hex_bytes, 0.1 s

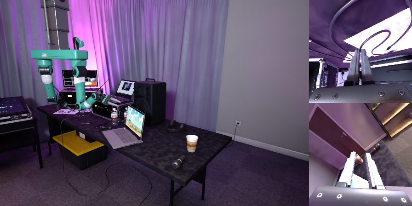R -276 341 1355, 84 14 -53, -44 75 -50, 24. L -1031 641 2185, 38 72 58, -84 0 54, 4. Base. Camera 688, 0 24 97, 100 -1 0

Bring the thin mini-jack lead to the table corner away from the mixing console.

800800800800800800B2076E8006F67C57AD7E2FFF800800800
